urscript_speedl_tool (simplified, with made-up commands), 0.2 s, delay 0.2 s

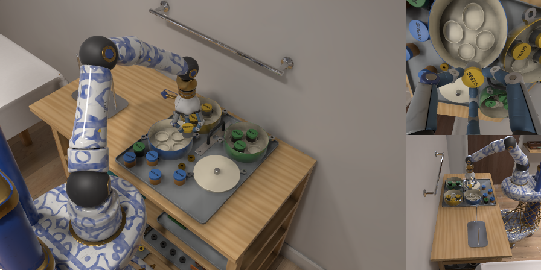R 0 1003 1023, 4 100 -3, 82 -1 57, 38, tips 0 -28 146, 23 13 145, -23 13 146. Base. Camera 1121, 4 71 70, 100 -5 0

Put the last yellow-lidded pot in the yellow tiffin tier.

speedl(in_tool([0.040, 0.189, -0.001, -0.01, -0.05, -0.96]), a=5)
rq_move(214)
set_thumb([0.000, 0.000, 0.000])
set_index([0.000, 0.000, 0.000])
set_middle([0.000, 0.000, 0.000])
set_base([0.000, 0.000, 0.00])
